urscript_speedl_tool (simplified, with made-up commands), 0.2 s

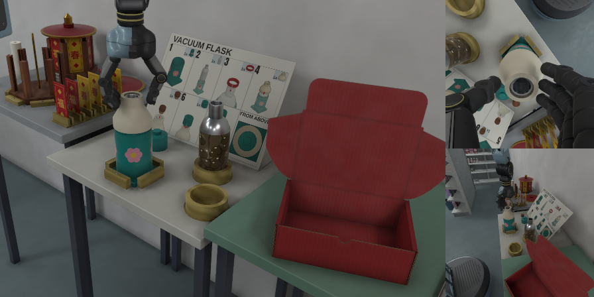R -195 439 1076, 0 100 -1, -99 0 -15, 62, tips 0 -44 176, 30 42 178, 0 42 178, -30 42 178. Camera 622, 3 47 88, 100 -6 0

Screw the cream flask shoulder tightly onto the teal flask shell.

speedl(in_tool([-0.001, 0.005, 0.004, -0.01, -0.03, -1.87]), a=5)
rq_move(150)
set_thumb([0.000, 0.000, 0.000])
set_index([0.000, 0.000, 0.000])
set_middle([0.000, 0.000, 0.000])
set_ring([0.000, 0.000, 0.000])
